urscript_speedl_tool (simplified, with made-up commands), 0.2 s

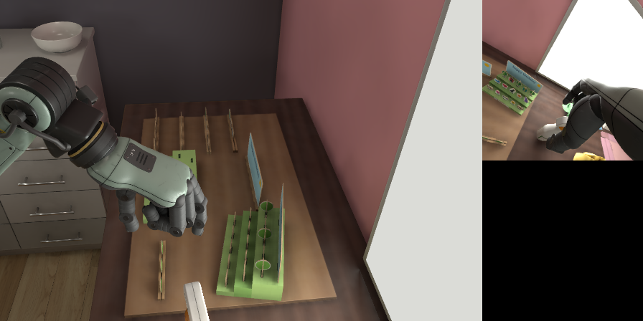R -101 492 453, 3 100 0, 100 -3 -7, 56, tips 20 4 149, 20 104 150, 8 53 90, -14 48 80. Base. Camera 797, 2 63 78, 100 -3 0

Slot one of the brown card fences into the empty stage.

speedl(in_tool([0.199, -0.009, 0.011, -0.08, 0.01, 0.00]), a=5)
rq_move(160)
set_thumb([0.000, 0.030, 0.001])
set_index([0.001, -0.033, 0.000])
set_middle([0.000, 0.000, 0.000])
set_ring([0.000, 0.000, 0.000])
set_base([0.000, 0.000, 0.00])
